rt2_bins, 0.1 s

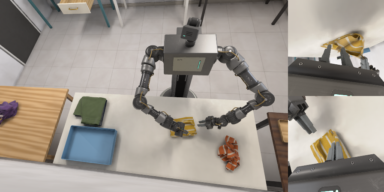R 547 23 908, 1 56 -83, 97 -19 -11, 2. L 449 147 852, -1 -74 -67, 84 -37 39, 31. Base. Camera 859 -123 2270, -41 -16 -90, -11 99 -12

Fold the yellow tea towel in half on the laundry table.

0 128 128 128 128 128 128 248 125 128 128 128 139 137 183 128 128 128
